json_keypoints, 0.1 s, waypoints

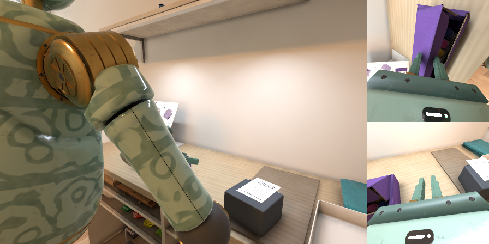R 428 -187 120, 88 -33 -35, -28 -94 19, 16. L 460 23 120, 57 -2 -82, -82 4 -57, 31. Base. Camera -89 -533 394, 78 58 -21, 59 -80 -1
{"right": {"points": [322.0, -148.2, 161.2, 432.5, -170.4, 116.2, 422.6, -204.3, 123.0]}, "left": {"points": [392.3, 25.6, 218.9, 439.4, 23.8, 105.7, 481.1, 21.8, 134.5]}, "base": [0.0, 0.0, 0.000]}

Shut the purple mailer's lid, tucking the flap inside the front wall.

{"right": {"points": [379.2, -173.6, 184.2, 462.8, -232.7, 119.1, 448.4, -260.9, 136.2]}, "left": {"points": [365.5, 29.2, 182.6, 434.0, 25.6, 81.1, 468.6, 24.2, 116.7]}, "base": [0.0, 0.2, 0.001]}
